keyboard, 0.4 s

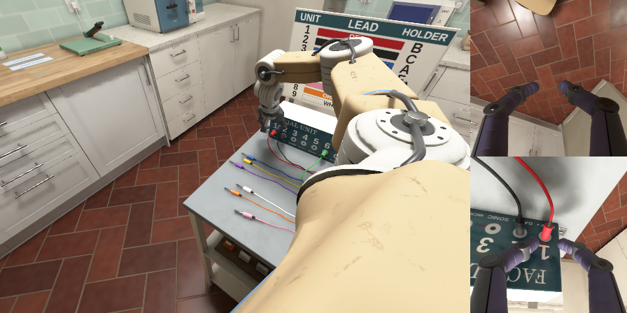R 146 515 693, 20 89 41, -90 0 43, 24, tips 0 -21 146, 0 19 147. L -421 404 -148, -9 100 0, -8 0 -100, 25, tips 0 21 146, 0 -20 147. Base. Head -55 44. Camera 592, 0 70 72, 100 0 0

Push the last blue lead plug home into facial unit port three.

R> a14 r13 s20 q15
